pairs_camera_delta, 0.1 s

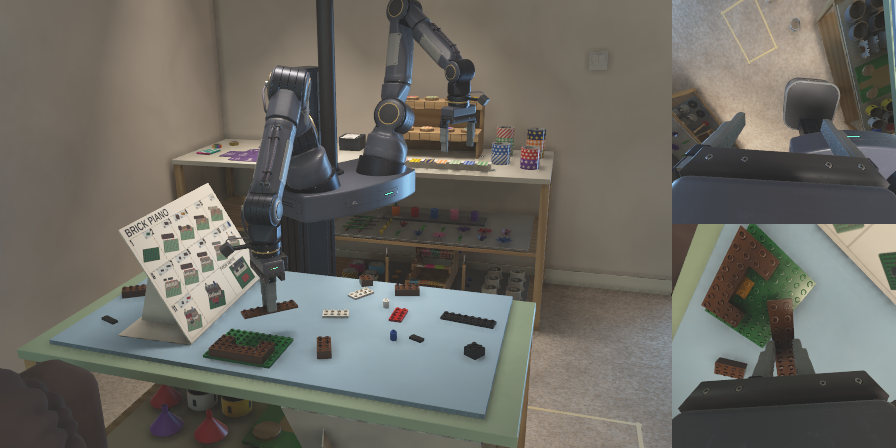R -151 181 1483, 3 95 31, -40 -28 87, 25. L 375 -243 2011, 3 95 31, -76 22 -61, 110. Base. Camera 719, -3 -95 -31

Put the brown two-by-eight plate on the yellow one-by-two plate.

R: position x=-18 y=+5 z=-28 rotation rx=-0.1 ry=+14.6 rz=+5.2 grip=-11 | L: position x=+0 y=+0 z=+0 rotation rx=+0.1 ry=+0.0 rz=+0.0 | base forward=+0 left=+0 turn_left=+0.0
